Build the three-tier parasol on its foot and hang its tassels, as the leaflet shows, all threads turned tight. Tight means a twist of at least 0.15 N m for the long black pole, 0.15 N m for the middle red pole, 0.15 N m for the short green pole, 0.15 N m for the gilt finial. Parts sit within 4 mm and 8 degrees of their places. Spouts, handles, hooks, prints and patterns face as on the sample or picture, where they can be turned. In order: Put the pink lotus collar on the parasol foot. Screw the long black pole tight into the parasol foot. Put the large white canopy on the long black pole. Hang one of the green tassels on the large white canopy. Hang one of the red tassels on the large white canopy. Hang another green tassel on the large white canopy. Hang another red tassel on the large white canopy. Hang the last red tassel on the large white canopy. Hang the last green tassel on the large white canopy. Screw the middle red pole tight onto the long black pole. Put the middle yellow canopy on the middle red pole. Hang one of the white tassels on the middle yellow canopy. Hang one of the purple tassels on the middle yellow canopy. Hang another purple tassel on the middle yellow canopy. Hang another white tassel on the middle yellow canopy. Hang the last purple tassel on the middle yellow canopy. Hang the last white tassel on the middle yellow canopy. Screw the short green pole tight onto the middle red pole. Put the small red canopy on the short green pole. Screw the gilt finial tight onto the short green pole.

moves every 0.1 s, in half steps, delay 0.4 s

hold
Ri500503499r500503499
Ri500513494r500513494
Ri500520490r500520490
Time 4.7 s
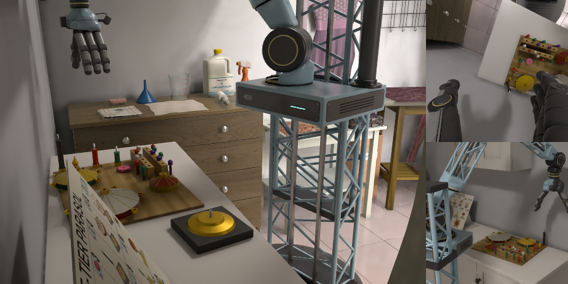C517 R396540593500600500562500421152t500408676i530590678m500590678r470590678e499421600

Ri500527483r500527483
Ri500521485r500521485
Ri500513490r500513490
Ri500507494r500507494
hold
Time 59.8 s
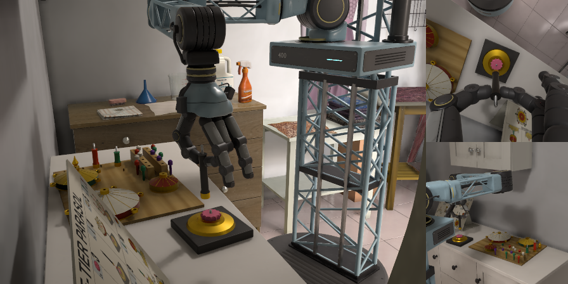C517 R492578459500600500574500433012t500479658i530594677m500514659r470595676e466498571

hold
hold
hold
R501500498
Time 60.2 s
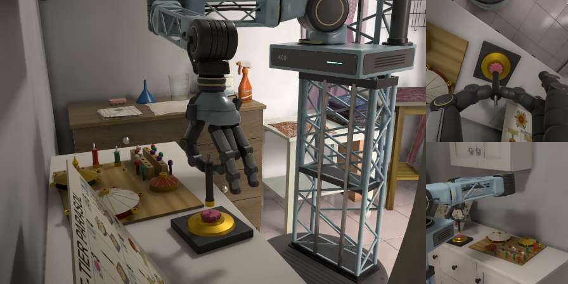C517 R496585462496600493574499433012t500479658i530594677m500514659r470595676e465502577

R501502498
R501506498
R500508500
R500510500
R500512500
R500510500e497514501
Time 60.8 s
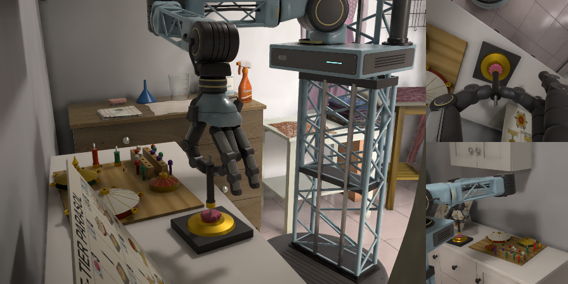C517 R496585462496600493574499433012t500479658i530594677m500514659r470595676e465502576

Re498508504
hold
hold
hold
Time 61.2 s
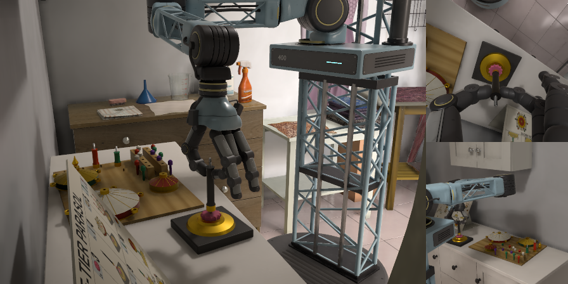C517 R496587462496600493574499433012t500479658i530594677m500514659r470595676e465503576

R500500500507500495500
R499500502514506492500
R500502500511532492500e505500478
R498500499505564496500e501502489
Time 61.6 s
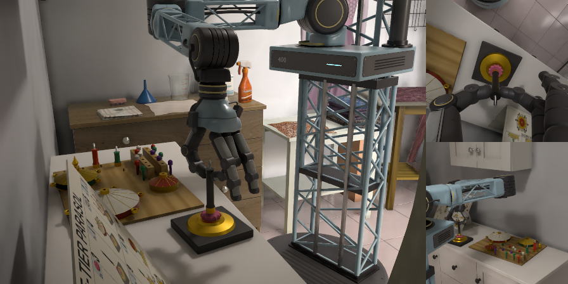C517 R496588462496600493574499433012t500479658i530594677m500513660r470595676e465504576

R498500499501582498500e501504498
R498500499500586500500e500504500
R498500499500586500500e500502500
R496500498500584500500e500502500
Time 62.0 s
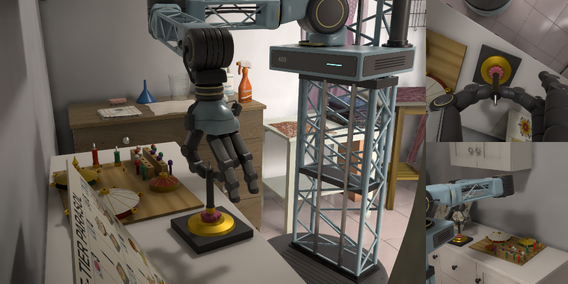C517 R496588462500600500568500427012t500479658i530594677m500513659r470595676e466504573

R496500498500584500500e500502500
R496500500500584500500e500502500
R496500500501586498500e500502500
R496500500501586498500e500502500
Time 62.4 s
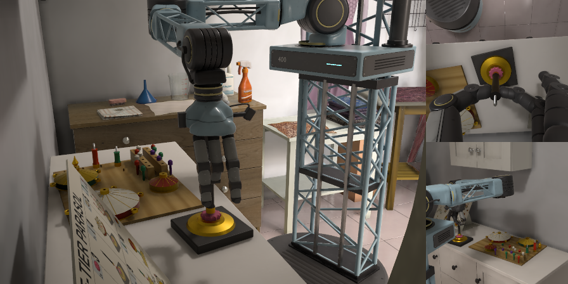C517 R496588462500600500516500401012t500479658i530594677m500513659r470595676e466504573

R496500500500586500500e500504500
R495500502500584500500e500504500
R496500503500584500500e498502504
R496500503500586500500e500504504
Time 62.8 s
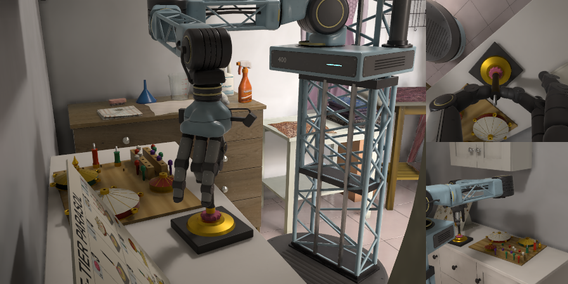C517 R495588462500600500458500409012t500479658i530594677m500513659r470595676e466504573

R496500503500586500500t500507497m500493497
R496500503501584498500
R496500503500584500500
R496500503500586500500
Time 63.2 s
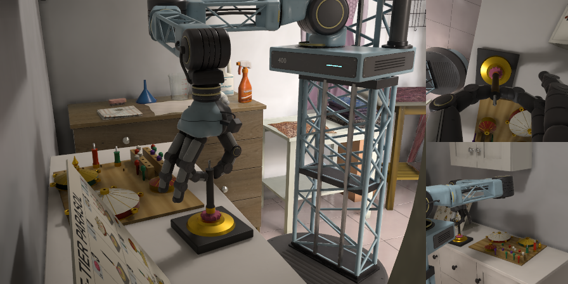C517 R495588462500600500414500449011t500478658i530594677m500513659r470595676e466505573

R496500503498586499500
R496500503498586499500
R497498505500584500500
R498498504501580498500
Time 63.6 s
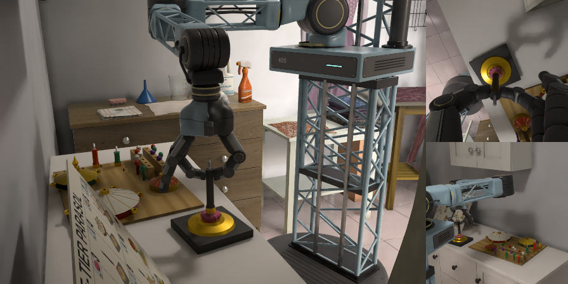C517 R494588463500600500400500507011t500478658i530594677m500513659r470595676e466503573

R496494503501552498500
R496492503
hold
hold
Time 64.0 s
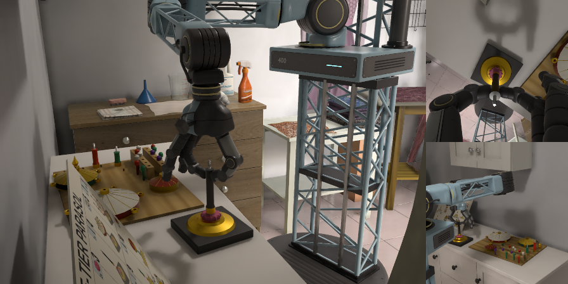C517 R495588463500600500422500562012t500478658i530594677m500513659r470595676e466499573

R497500501498502499500t500504498m500496498
R500504500497498501500t500500499m500501500
R500502500499468502500t500499500
R500502500500434500500t500499500m500501500e499498497
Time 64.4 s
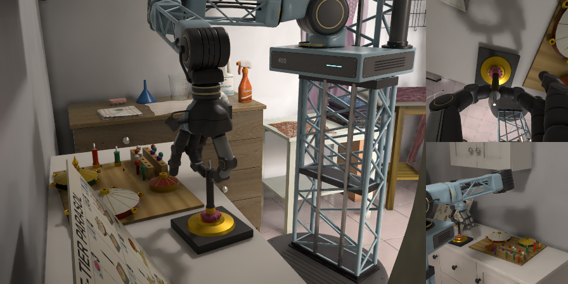C517 R495588463500600501438500579012t500478659i530594677m500513660r470595676e466497573

R501502498500416500500t500499500m500501500e499502502
R498502499500414500500t500499500m500501500e499502502
R500502500500414500500t500495500i500502499m500505500r500502499e500504500
R499496497500414500500t500494500i500516491m500508500r500515492e499504502
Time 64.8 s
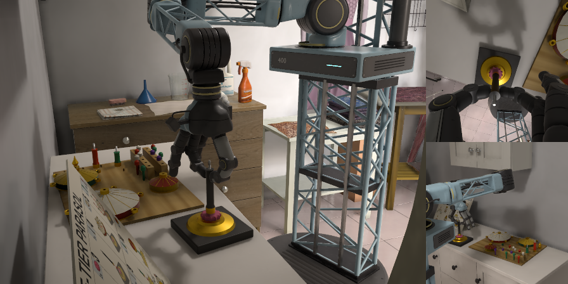C517 R495588463499600500433500574014t500477659i530594677m500514660r470595676e466497573

R500500500500416500500t500496499i500519489r500517491
R499498497500416500500t500500499i500519488r500516490e500500500
R501500498500416500500t500503500i500515489r500515489e500500500
R501500498500416500500t500503500i500511491r500512491e499508502
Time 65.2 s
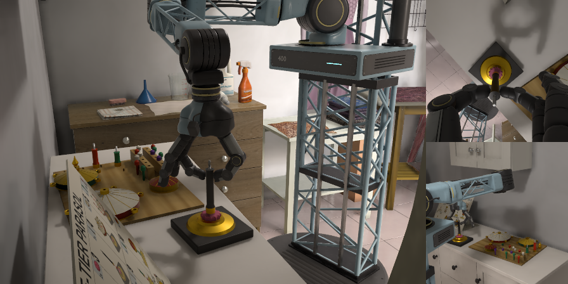C517 R494588463500600500403500524018t500475659i530595677m500516660r470595676e466497573

R500498500500416500500i500507494r500509493
R503500499500416500500i500504497e500500500
R503500499499416502500t500501500r500502498e500504500
R502500501499416502500
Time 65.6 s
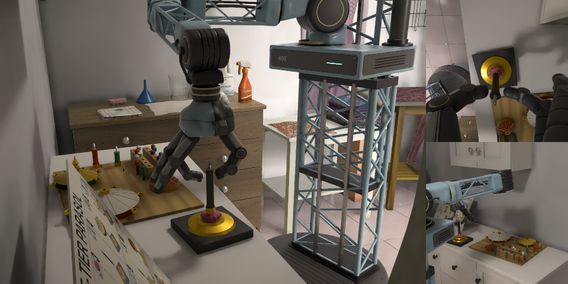C517 R495588463500600500409500458027t500473658i530619662m500523660r470618662e466498573

R500498500500416500500e500500500
R500500500500416500500e500502500
R501500498500416500500e499508502
R500500500500416500500
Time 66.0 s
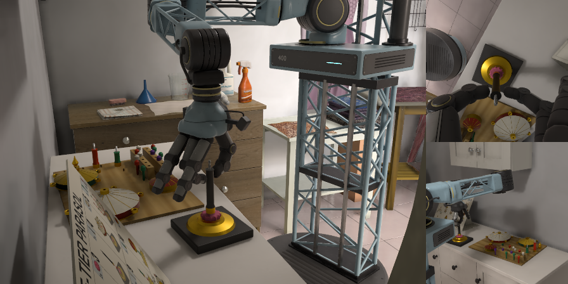C517 R495588463500600500442500418025t500474658i530625657m500523660r470624658e466498572

R502500501500416500500e500500500
R502502501500416500500e500504500
R502500501500416500500e500504500
R502498501500416500500e500500500
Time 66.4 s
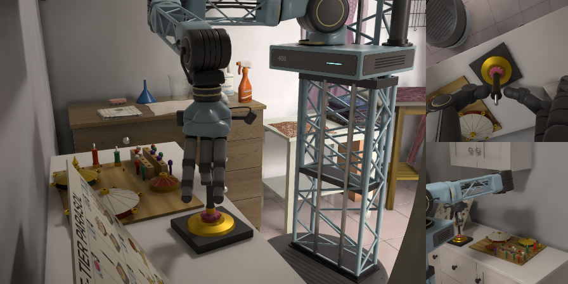C517 R495588463500600500498500400025t500475658i530625657m500523660r470624657e466498572

R502500501499416502500e500500500
R500500500499416502500e500500500
R499500502500416500500e500500500
R501500503500416500500e500502500
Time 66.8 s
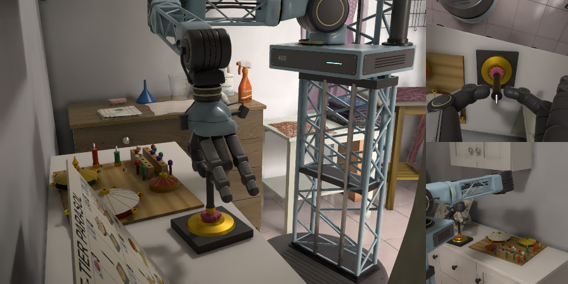C517 R495588463500600500555500416025t500475658i530625657m500523660r470624657e466499572

R502498501500416500500e500500500
R502498501500416500500e500500500
R500500500500416500500e500500500
R499500502500416500500e500500500
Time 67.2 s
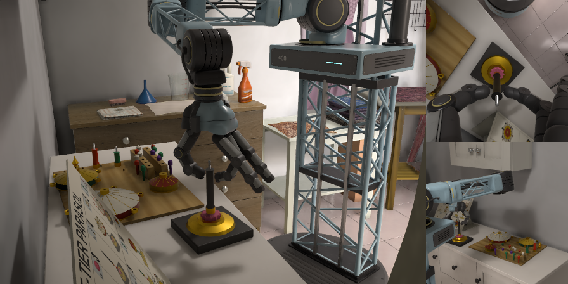C517 R495588463500600500592500462025t500475658i530625657m500523660r470624657e466499573

R499500502499416502500e500502500
R499500502499416502500e500502500
R499500502500416500500e500502500
R499500502500418500500e500502500
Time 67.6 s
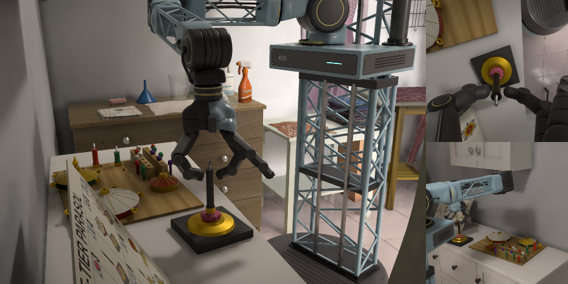C517 R496588463500600500598500520025t500475658i530625657m500523660r470624657e466499573

R500500500500418500500
R500500500500416500500e500500500
R498498499500416500500e500504500
R497500501500422500500
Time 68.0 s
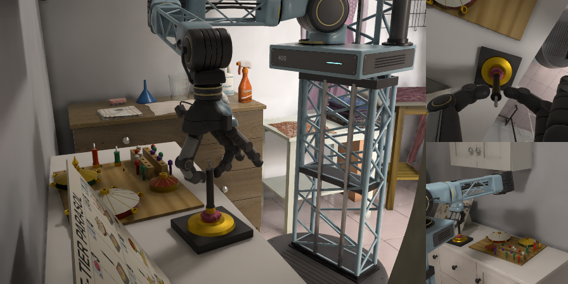C517 R495588463500600500569500572025t500475658i530625657m500523660r470624657e466499573

R499500502500448500500
hold
hold
hold
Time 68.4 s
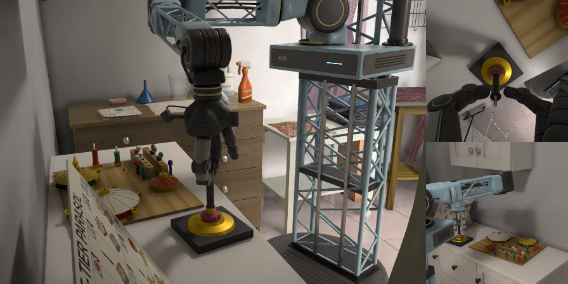C517 R495588463500600500517500598025t500475658i530625657m500523660r470624657e466499573

R499498497t500502500m500498500
R500498496500502500500t500505500m500495500e499510502
R499500497500504500500m500495500e499510502
Rt500504500m500495500e500502500
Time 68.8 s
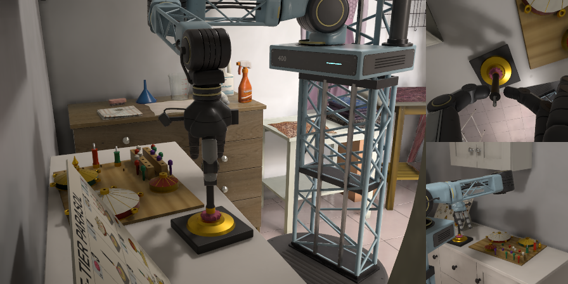C517 R495588464500600501494499600025t500475658i530625657m500523660r470624657e466498573

R500500500500504500500t500503500m500495500
R500500500500508500500t500498500m500495500
R500500500500532500500t500499499m500499499e500502500
R502500501500558500500t500501498i500499501m500496497r500498502
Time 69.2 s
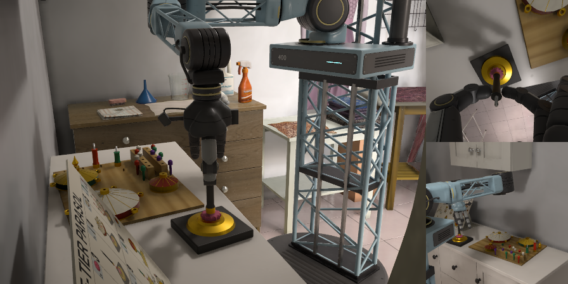C517 R495588463500600500496500600017t500478658i530625657m500518660r470624657e466500573

R503500499500576500500t500504498i500495505m500494496r500493506e500500500
R503498499500582500500t500504498i500491508m500493496r500493506e500500500
R501500498500584500500t500505499i500492507m500492497r500492506e500502500
R501500498500584500500i500492506r500492506e500498500
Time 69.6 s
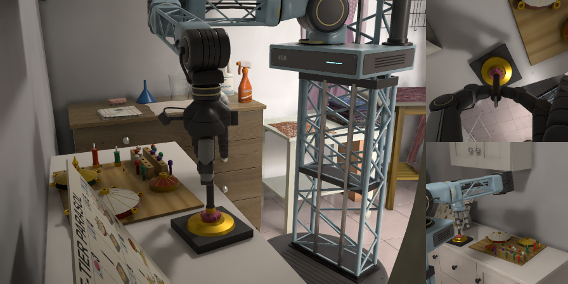C517 R495588463500600500511500599015t500478658i530625657m500516660r470624657e466499573

R502498496500584500500i500492506r500492506e500498500
R502500496500584500500m500492496r500492505e501498498
R502500496500584500500t500503498i500498501r500492505e500502496
R502500496501584498500m500492496r500492505
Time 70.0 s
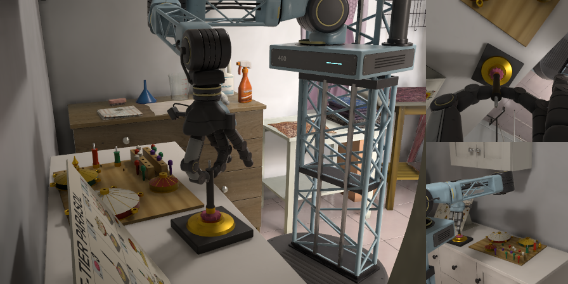C517 R495588463500600500564500577012t500480657i530616664m500515660r470616664e466499573

R500500496501584498500r500492505e501500494
R499500497500584500500i500496502r500492504e501502498
R497500496502584501500e500502496
R497500496500584500500i500495503
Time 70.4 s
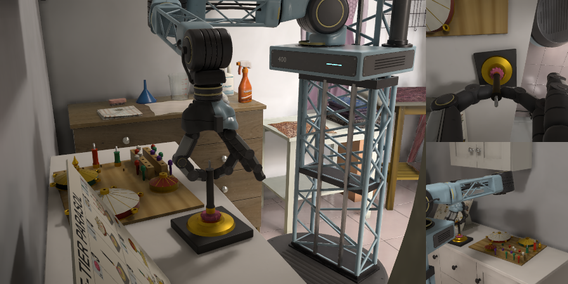C517 R496588463500600500598500521012t500480658i530608670m500515660r470605671e466499573

R498500495501584498500i500495503r500497501e502498496
R499502497501586498500e500504500
R498500499501586498500
R498500499500584500500e500494500
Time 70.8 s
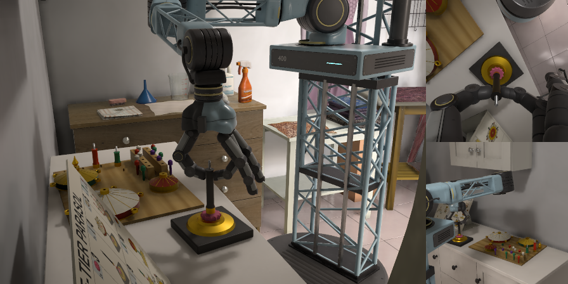C517 R496588463500600500595500470012t500480657i530604672m500515660r470597675e466499573

R498502499502584501500e500502500
R498500499501584498500
R498500499501584498500e500500500
R498500499500584500500e500500500
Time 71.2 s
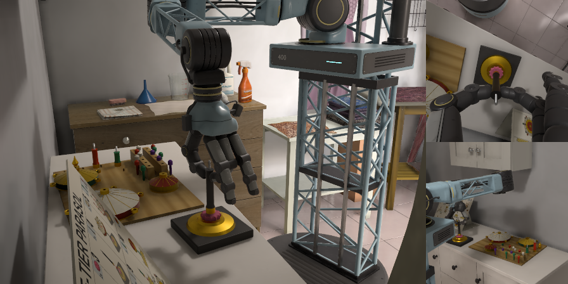C517 R495588462500600500561500421012t500479657i530600674m500515659r470595676e466498572

R498502499500584500500e500500500
R498500499500584500500e500498500
R498500499501584498500e500500500
R498502499501584498500e500500500
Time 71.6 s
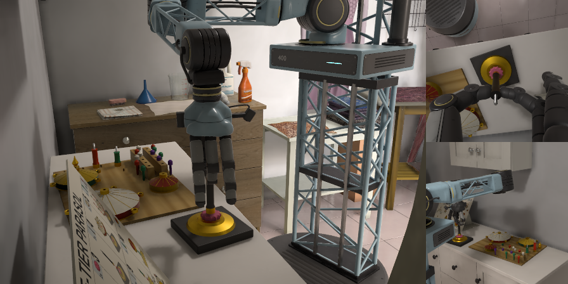C517 R495588462500600500499500400012t500479657i530600674m500514659r470595676e466498572

R498500499500584500500t500505498m500495498e500498500
R500500500500584500500e500500500
R500500500500584500500e500500500
R498502499501586498500
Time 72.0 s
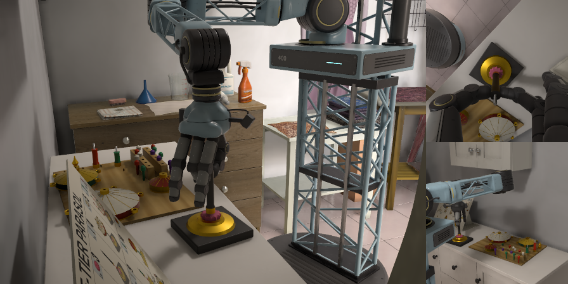C517 R495588462500600500449500414012t500479657i530600674m500514659r470595676e466498572

R498502499501586498500e500500500
R498500499500584500500e500500500
R498500499502584501500e500500500
R498500499502584501500
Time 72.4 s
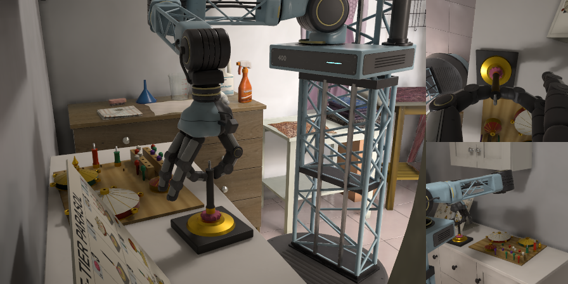C517 R495588463500600500410500457012t500479657i530600674m500514659r470595676e466498573

R498500499501584498500e500498500
R500500500500584500500e500500500
R500502500500584500500
R498500499500580500500e500498500
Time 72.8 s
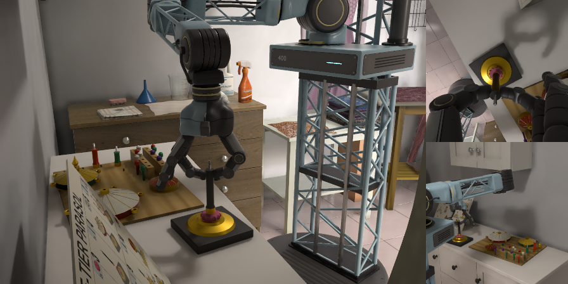C517 R495588463500600500401500516012t500479657i530600674m500514659r470595676e466497573

R498500499501552498500
hold
R498500499500502500500
hold
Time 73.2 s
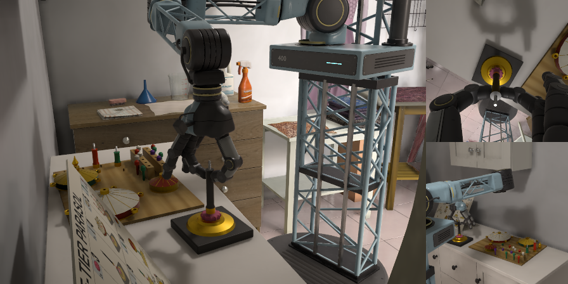C517 R495588463500600500427500568012t500479657i530600674m500514659r470595676e466497573

hold
R496500498500500500500t500503499m500497499
R496500498500496500500t500501500m500499500
R496500498500468500500t500499500m500501500e500500500
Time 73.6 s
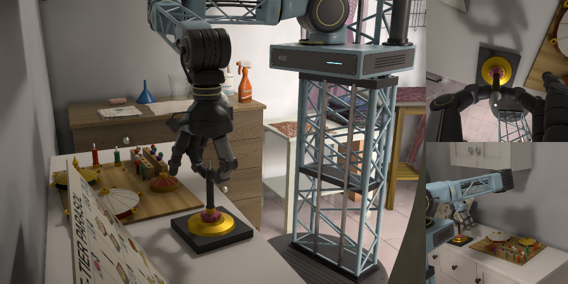C517 R495588463500600500439500579012t500479657i530600674m500515659r470595676e466497573

R496502498500434500500e500502500
R498502499500416500500t500499500m500501500e500502500
R500500500500414500500t500498500m500501500e500502500
R500498500500414500500t500495500i500502499m500505500r500502499e499506502
R500500500500416500500t500494500i500513492m500506500r500515492
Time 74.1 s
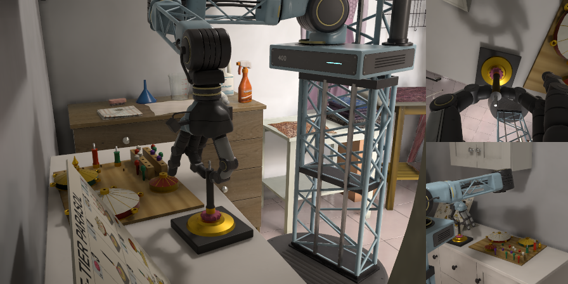C517 R495588463500600500433500574014t500479658i530600674m500516660r470595676e466497573

R500500500500416500500t500496500i500518488m500505500r500517491e500500500
R501500498499416502500t500501500i500516488m500503500r500516490e500502500
R501500498500416500500t500502500i500510492r500515489e500504500
R501498498500416500500i500508494r500513490e500502500
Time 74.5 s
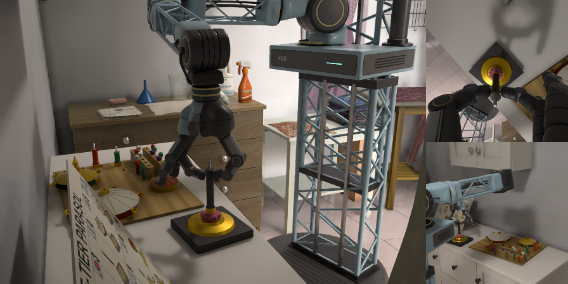C517 R495588463500600500403500524018t500476658i530601674m500517660r470595676e466497572

R500500500500416500500e500502500
R500498500500416500500i500503497e500502500
R500500500500416500500i500501499r500502498e499506502
R501500498500416500500i500503497
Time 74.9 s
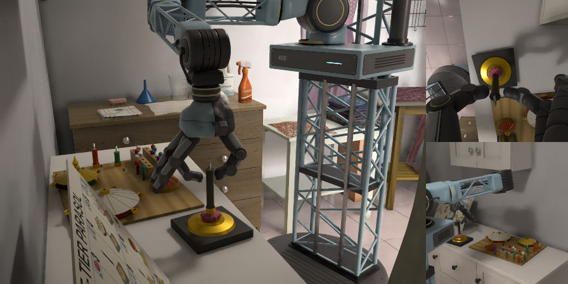C517 R495588462500600500406500465025t500474658i530619662m500522660r470615664e466497572

R503500499499416502500e500500500
R503500499499416502500
R502500501500416500500e500504500
R500498500500416500500e500502500
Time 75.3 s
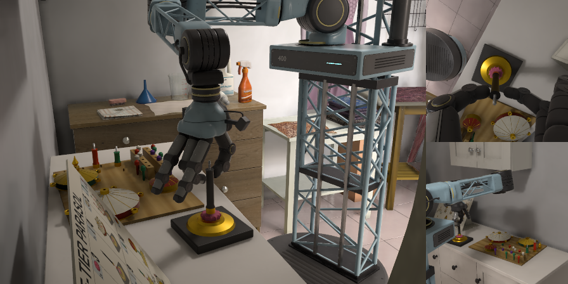C517 R495588462500600500442500418025t500475658i530622659m500523660r470624658e466498572

R502502501500416500500e499510502
R502500501500416500500
R502500501500416500500e500500500
R502500501499416502500e500504500
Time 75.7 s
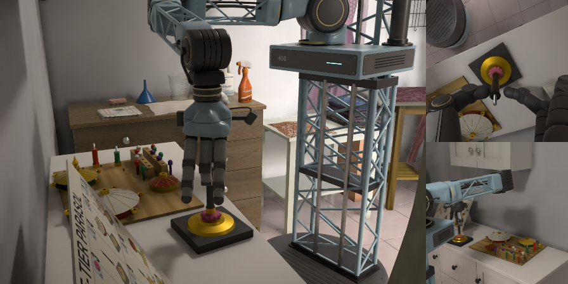C517 R495588462500600500498500400025t500475658i530622659m500523660r470624657e466498572

R500500500500416500500
R500498500500416500500e500500500
R500500500500416500500
R501500503500416500500e499504502
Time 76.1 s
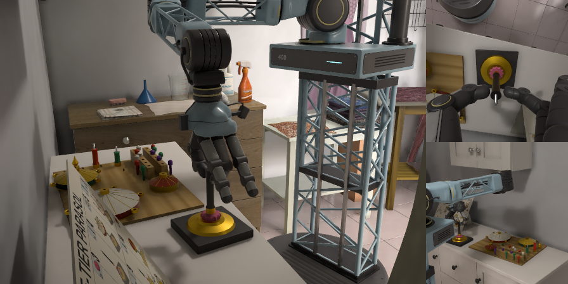C517 R495588462500600500555500416025t500475658i530622659m500523660r470624657e466498572

R499498502499416502500e500502504
R501500503499416502500
R501502503500416500500e500504500
R500496500500416500500
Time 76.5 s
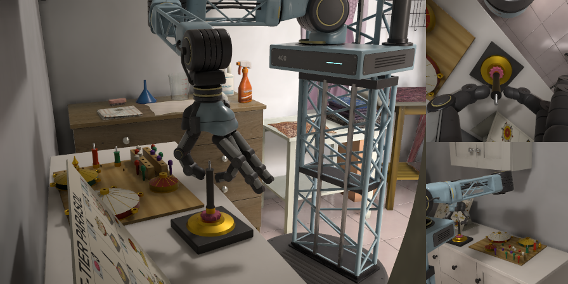C517 R496588462500600500592500462025t500475658i530622659m500523660r470624657e466499572

R499500502500416500500e499506502
R499502502500416500500
R500500500500416500500e500504500
R498498499499416502500e500504500
